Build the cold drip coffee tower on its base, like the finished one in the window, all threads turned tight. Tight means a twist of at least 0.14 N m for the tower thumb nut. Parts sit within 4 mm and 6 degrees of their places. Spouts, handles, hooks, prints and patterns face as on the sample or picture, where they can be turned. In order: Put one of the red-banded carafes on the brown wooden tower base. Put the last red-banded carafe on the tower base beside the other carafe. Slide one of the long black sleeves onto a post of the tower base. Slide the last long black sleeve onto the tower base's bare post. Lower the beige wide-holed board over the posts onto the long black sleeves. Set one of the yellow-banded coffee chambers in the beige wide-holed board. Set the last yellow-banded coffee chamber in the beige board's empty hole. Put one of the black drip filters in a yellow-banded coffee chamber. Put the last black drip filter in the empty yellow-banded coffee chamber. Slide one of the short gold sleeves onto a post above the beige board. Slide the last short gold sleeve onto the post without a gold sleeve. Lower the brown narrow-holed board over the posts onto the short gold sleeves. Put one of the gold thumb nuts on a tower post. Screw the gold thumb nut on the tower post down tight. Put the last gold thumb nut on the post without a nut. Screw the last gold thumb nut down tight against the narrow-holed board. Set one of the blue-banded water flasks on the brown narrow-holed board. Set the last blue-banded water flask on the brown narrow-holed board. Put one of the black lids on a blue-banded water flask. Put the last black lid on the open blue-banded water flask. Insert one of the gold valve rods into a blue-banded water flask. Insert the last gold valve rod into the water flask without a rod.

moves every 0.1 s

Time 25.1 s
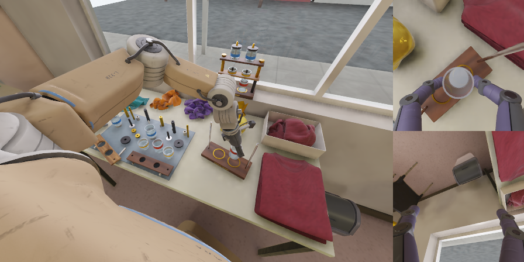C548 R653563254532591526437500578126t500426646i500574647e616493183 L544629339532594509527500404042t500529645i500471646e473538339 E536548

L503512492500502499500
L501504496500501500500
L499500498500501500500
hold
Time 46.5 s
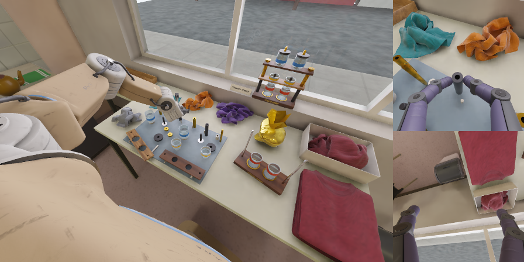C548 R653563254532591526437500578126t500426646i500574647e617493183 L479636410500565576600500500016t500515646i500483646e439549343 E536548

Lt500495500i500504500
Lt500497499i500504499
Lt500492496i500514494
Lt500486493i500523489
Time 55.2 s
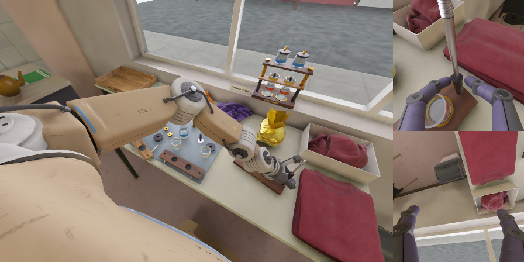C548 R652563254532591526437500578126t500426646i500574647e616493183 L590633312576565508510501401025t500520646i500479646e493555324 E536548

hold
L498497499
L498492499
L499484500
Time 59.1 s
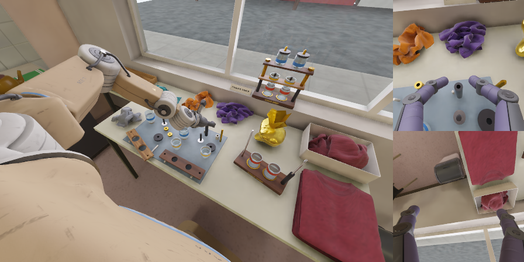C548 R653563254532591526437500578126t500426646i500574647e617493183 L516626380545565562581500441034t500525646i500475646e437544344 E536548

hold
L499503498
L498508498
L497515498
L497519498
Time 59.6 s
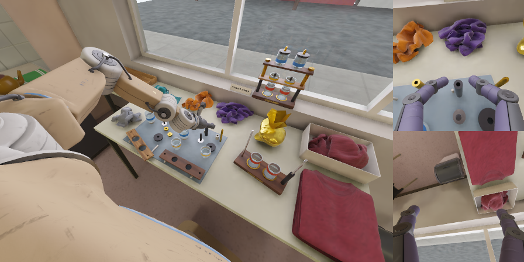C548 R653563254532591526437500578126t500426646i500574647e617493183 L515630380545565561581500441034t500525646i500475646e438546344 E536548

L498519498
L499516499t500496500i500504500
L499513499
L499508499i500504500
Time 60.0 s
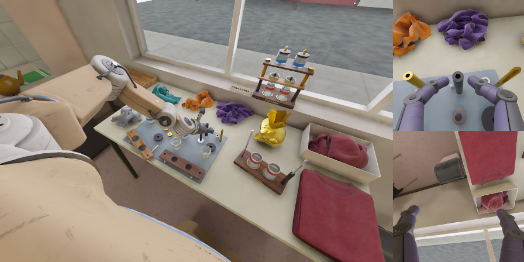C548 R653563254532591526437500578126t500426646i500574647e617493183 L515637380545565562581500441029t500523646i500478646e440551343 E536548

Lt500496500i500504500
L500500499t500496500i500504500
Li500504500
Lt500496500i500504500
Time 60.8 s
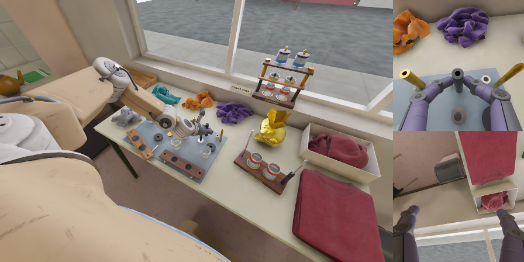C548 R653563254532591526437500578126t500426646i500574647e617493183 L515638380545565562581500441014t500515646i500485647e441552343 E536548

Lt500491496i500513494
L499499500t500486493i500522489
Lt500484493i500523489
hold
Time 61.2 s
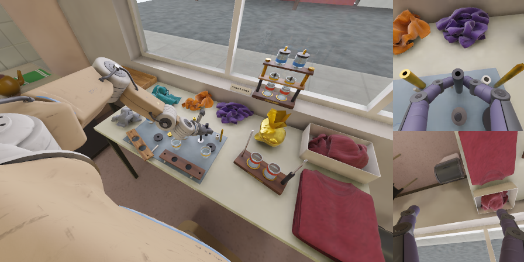C548 R653563254532591526437500578126t500426646i500574647e617493183 L515638380545565562581500441010t500514645i500487645e441552343 E536548

hold
L500494499
L500488498
L501480498
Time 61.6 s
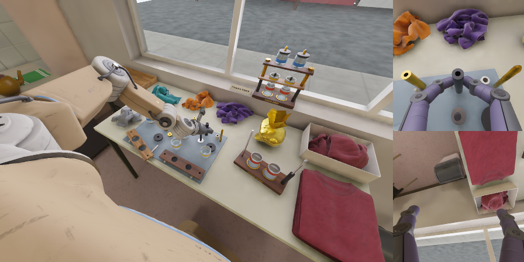C548 R653563254532591526437500578126t500426646i500574647e617493183 L515636380545564562580500441010t500513645i500487645e440550343 E536548

L503474497500501500500
L507466495500502500500
L512461491500503500500
L518458487500505500500
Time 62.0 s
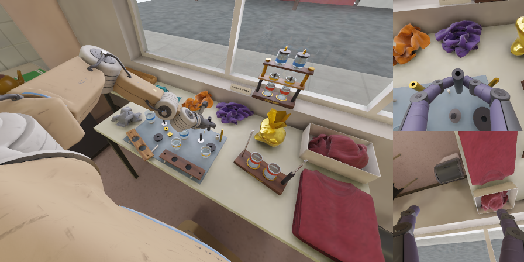C548 R653563254532591526437500578126t500426646i500574647e617493183 L518624377547564560579500439010t500513645i500487645e438544344 E536548

L524456483500507500500
L528457480500508500500e516475502
L529460479500508500500e521474502
L532462476500509500500e524477501
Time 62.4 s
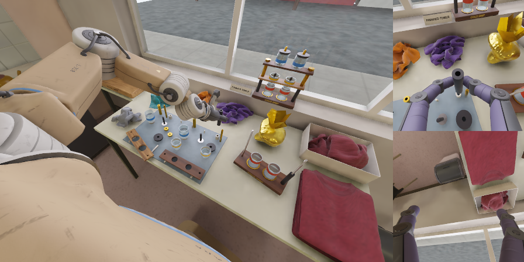C548 R653563254532591526437500578126t500426646i500574647e617493183 L529607370554564555572500430010t500513645i500487645e442534344 E536548

L533465474500509500500e525480498
L533467473500510501500
L533467473500510501500
L531470473500509500500
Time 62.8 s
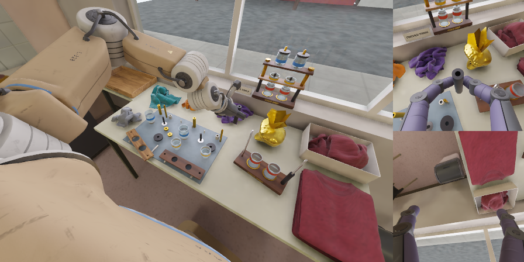C548 R653563254532591526437500578126t500426646i500574647e616493183 L544593359560565547561501421010t500513645i500487645e453525343 E536548

L528473475500508500500
L523477478500508500500
L518482482499506500500
L512487487499504499500
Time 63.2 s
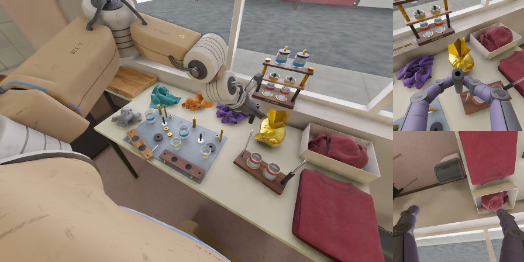C548 R653563254532591526437500578126t500426646i500574647e616493183 L554584349565565540552500415010t500513645i500487645e460519341 E536548

L508491491500503499500
L503494495
L500497498500501500500
hold
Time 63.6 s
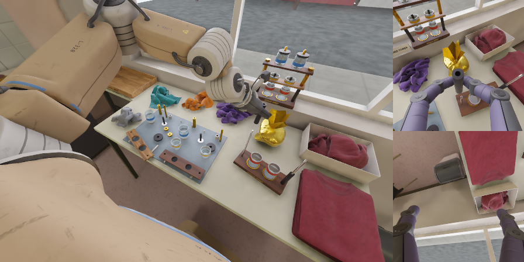C548 R653563254532591526437500578126t500426646i500574647e616493183 L557581347566564538550500413010t500513645i500487645e462518340 E536548

hold
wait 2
L498499500
L497499500
hold
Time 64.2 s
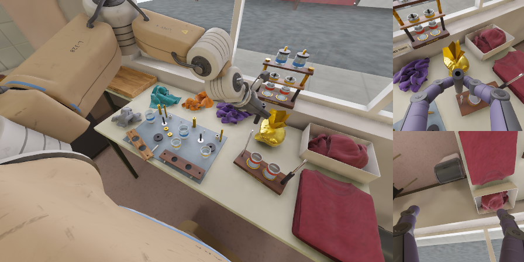C548 R653563254532591526437500578126t500426646i500574647e616493183 L556582347566565538550500413010t500513645i500487645e461518340 E536548

hold
hold
L497504497
L495510494
L495514494500500499500
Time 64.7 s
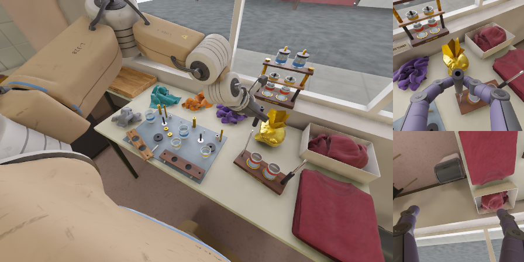C548 R653563254532591526437500578126t500426646i500574647e616493183 L555585346566565538550500413010t500513645i500487645e461519341 E536548

L496514495
L497510497
L498505498
L498502499
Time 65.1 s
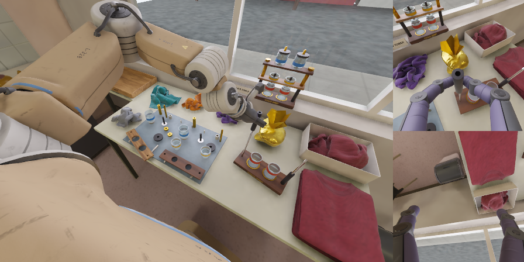C548 R653563254532591526437500578126t500426646i500574647e616493183 L555589345567564538550500413010t500513645i500487645e461523341 E536548

L499502499
L499503499
L499503499e502499499
L498501500e502500500
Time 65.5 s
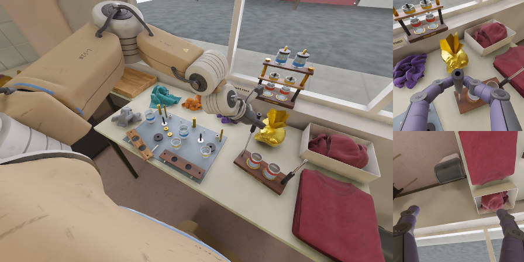C548 R653563254532591526437500578126t500426646i500574647e616493183 L555590345567564538550500413010t500513645i500487645e462523341 E536548

Le500500500
hold
hold
L499504499
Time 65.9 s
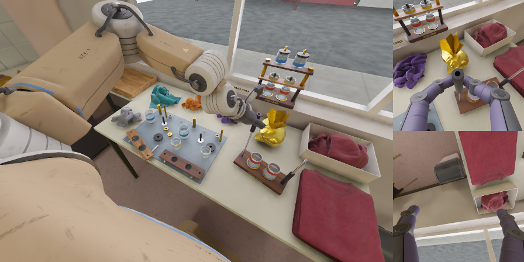C548 R653563254532591526437500578126t500426646i500574647e616493183 L555590345567564538550499413010t500513645i500487645e462523341 E536548

L499511499
L499519500
L499525500
L498532500
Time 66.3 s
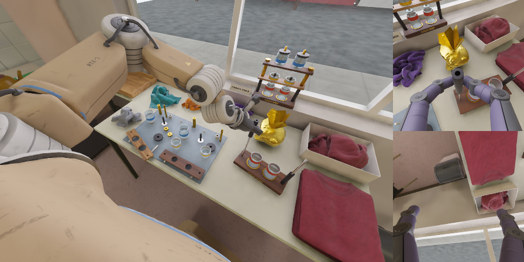C548 R653563254532591526437500578126t500426646i500574647e616493183 L555600345567564538550500413010t500513645i500487645e462529342 E536548

L498538499
L498540499
L498543499t500484493i500521491
L498543500
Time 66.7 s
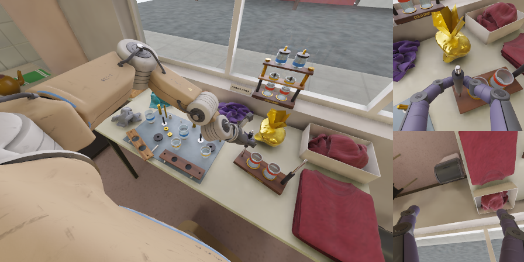C548 R653563254532591526437500578126t500426646i500574647e616493183 L555618344566564538550500413010t500513645i500487646e464541342 E536548

L499541500
L499535500
L499529500
L498521500
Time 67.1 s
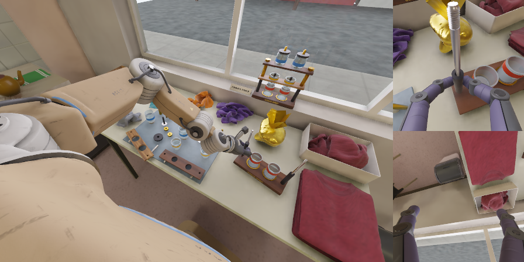C548 R653563254532591526437500578126t500426646i500574647e616493183 L555632345567564538550500413010t500513645i500487646e466551340 E536548

L498514500
L499507500
L499503500
hold
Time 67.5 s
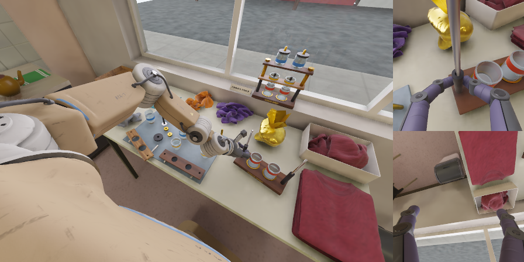C548 R653563254532591526437500578126t500426646i500574647e616493183 L555635345567564538550500413010t500513645i500487646e466554340 E536548

hold
Lt500488495i500517493
Lt500496498i500506498
Lt500501500i500499500
Lt500503500i500497500
Lt500505500i500495500
Lt500507500i500493500
L499499499
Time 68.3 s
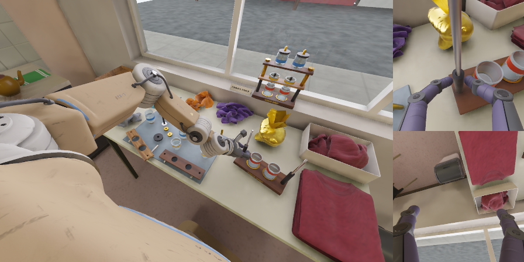C548 R653563254532591526437500578126t500426646i500574647e616493183 L555636345567564538550500413021t500519645i500482646e466554339 E536548

hold
L499498499
L499492500
L499484500
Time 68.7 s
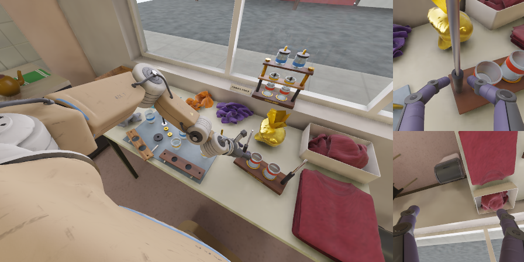C548 R653563254532591526437500578126t500426646i500574647e616493183 L555635344567564538550499413028t500522645i500478646e466553340 E536548

L499472500
L499461500
L499451500e495469505
L499445499e496464504
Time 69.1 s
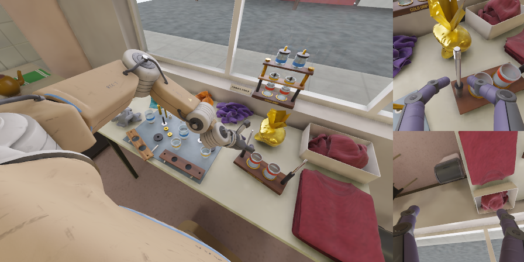C548 R653563254532591526437500578126t500426646i500574647e616493183 L555620344567564538550499413028t500522645i500478646e464544342 E536548

L497443501499499501500e496462503
L493446503499497501500t500507501i500493501e497462501
L484458507498493503500t500519501i500481501
L474472511497489505500
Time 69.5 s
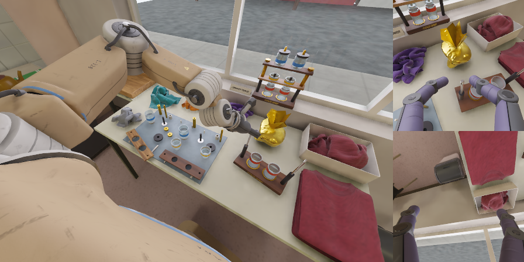C548 R653563254532591526437500578126t500426646i500574647e617493183 L552600346564565540553499415041t500530646i500472647e461529342 E536548

L465490515496486506500
L459503518495483507500i500495499
L456512518494482507500
L454516517493481507500
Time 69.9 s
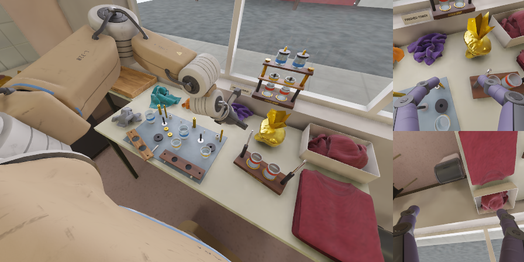C548 R653563254532591526437500578126t500426646i500574647e617493183 L536599353549573547570499429065t500541646i500460647e458525343 E536548

L453518516493481507500
L452517515493482506500
L453517513492482505500
L454517512492482505500e484501501
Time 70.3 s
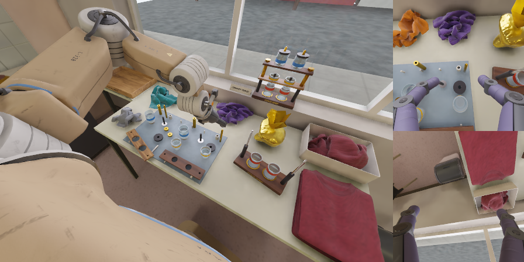C548 R653563254532591526437500578126t500426646i500574647e617493183 L517607360530582549586499450065t500541646i500460646e451526344 E536548

L454517511492482505500
L453516510492482504500
L454515509492482503500
L453517508491482503500
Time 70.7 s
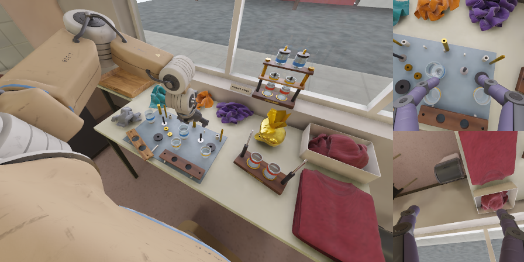C548 R653563254532591526437500578126t500426646i500574647e616493183 L497614364513588545596499473065t500541646i500460646e442527344 E536548

L453517507491482502500
L455516505491483501500
L454516504491483501500
L454516504491482501500
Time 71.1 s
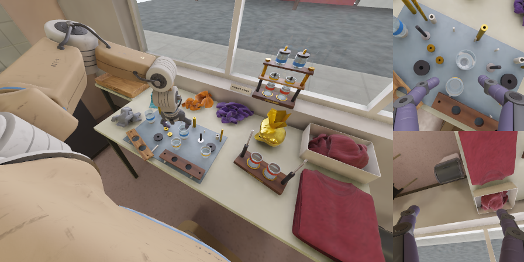C548 R653563254532591526437500578126t500426646i500574647e617493183 L478622366501594534600499499065t500541646i500460646e430531343 E536548

L454517503491482500500
L455516501491482499500
L454517500491482498500
L456516499492483498500e475505490
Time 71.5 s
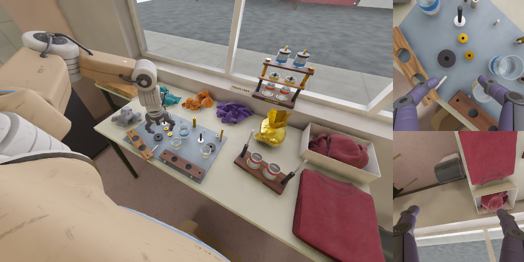C548 R653563254532591526437500578126t500426646i500574647e617493183 L459629367495598521597499525065t500541646i500460646e417536339 E536548

L456516499492483498500
L457516498492483497500
L458516496493483496500
L462515496494484496500
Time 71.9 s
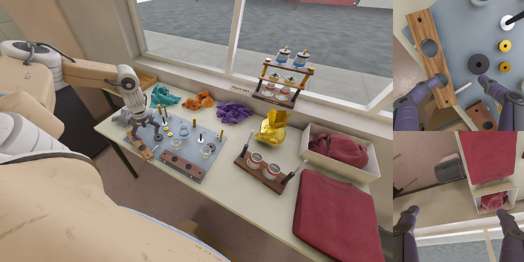C548 R653563254532591526437500578126t500426646i500574647e617493183 L441637366496600508588500548065t500541646i500460646e407538334 E536548

L468513496494487497500
L474510497495490497500
L483506497497493498500
L489504497499495499500
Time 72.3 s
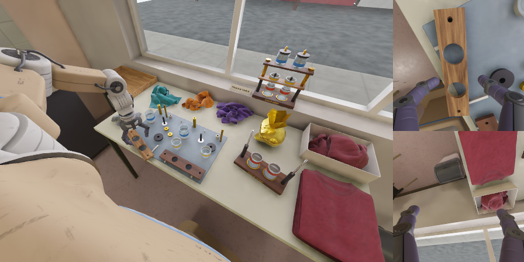C548 R653563254532591526437500578126t500426646i500574647e617493183 L430642365500600501579500561065t500541646i500460646e403540330 E536548

L494502498
L498499499500499500500
hold
hold
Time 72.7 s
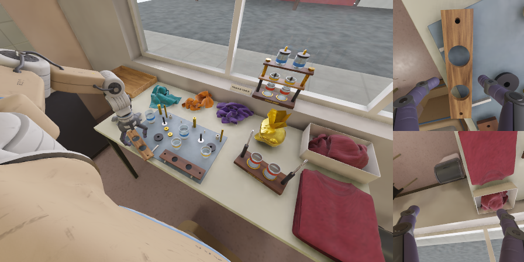C548 R653563254532591526437500578126t500426646i500574647e617493183 L429643365500600500577500563065t500541646i500460646e402541330 E536548

hold
hold
L501498499
L502498498
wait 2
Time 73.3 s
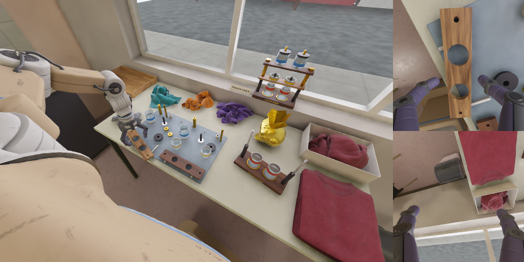C548 R653563254532591526437500578126t500426646i500574647e617493183 L429643365500600500578500563065t500541646i500460646e402541330 E536548

hold
L500502499
L500506500
L500509500
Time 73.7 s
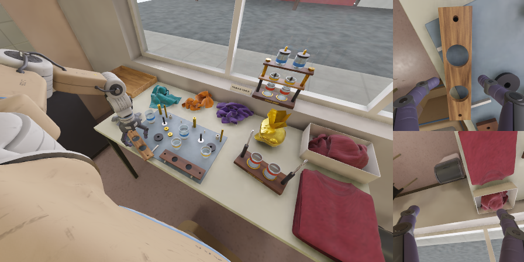C548 R653563254532591526437500578126t500426646i500574647e617493183 L429645365500600500578500563065t500541646i500460646e403541331 E536548

L500511499t500494499i500506500
L500510499t500488499i500512500
L500506499t500488500i500512500
L500502498t500498500i500503500
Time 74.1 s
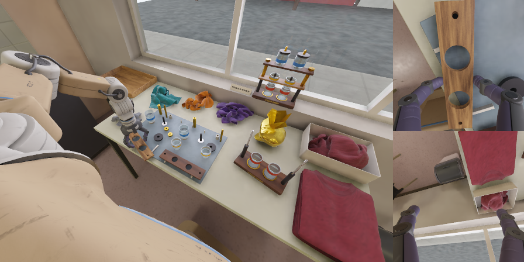C548 R653563254532591526437500578126t500426646i500574647e617493183 L429649365500600500578500563047t500531646i500468647e405543332 E536548

L499500499t500493498i500512497
L499500499t500484495i500524493
Lt500478493i500531489
hold
Lt500478493i500531489
L500498499
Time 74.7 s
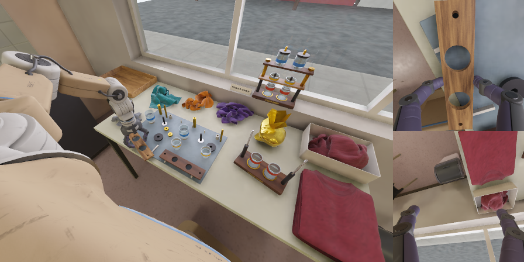C548 R653563254532591526437500578126t500426646i500574647e617493183 L429649365500600500578500563044t500530645i500470646e405543332 E536548

L500494499
L500489499
L500482499
L500476499
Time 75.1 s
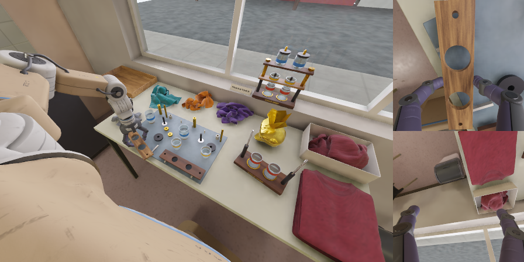C548 R653563254532591526437500578126t500426646i500574647e617493183 L429646365500600500578500563044t500530645i500470646e403542331 E536548

L500471499
L500470498
L501475499
L500483499
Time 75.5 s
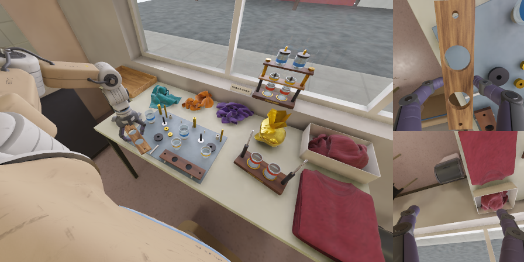C548 R653563254532591526437500578126t500426646i500574647e617493183 L429635365500600500578500563044t500530645i500470646e400539328 E536548

L500491499
hold
hold
hold
